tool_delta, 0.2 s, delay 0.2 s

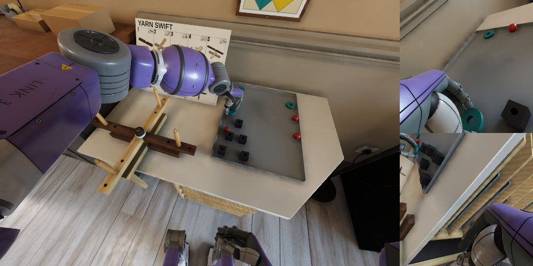R 59 481 -20, -93 15 35, 35 66 66, 4, tips 15 37 125, 21 56 125, 4 56 125, -12 57 122. L 137 454 432, 0 100 0, -73 0 -69, 34, tips 15 -20 124, 24 -69 126, 7 -69 125, -10 -41 62. Base. Head 7 56. Camera 493, 0 83 56, 100 0 0

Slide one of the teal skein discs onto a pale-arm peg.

R500500500500500500499t501501499i500500500m500500500r500500500 L500500482500500500485t501494499i500503499m500502499r500500500 B500500500 E500500
